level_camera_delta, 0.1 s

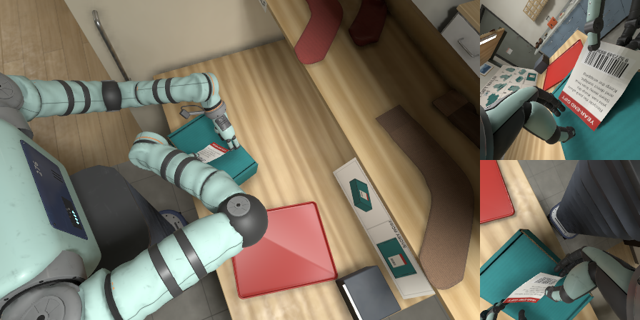R -124 773 332, 64 56 53, -50 82 -27, 28, tips 12 19 105, 18 59 106, 4 59 105. L -25 810 410, 6 100 2, -65 3 76, 30, tips 13 -18 104, 18 -61 105, 3 -61 105. Base. Camera 912, 2 92 40, 100 -2 0

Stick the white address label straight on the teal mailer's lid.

R500500500500500500499t500500500i500501500m499501501 L507485508500500500502t500500500i500499500 B500500500
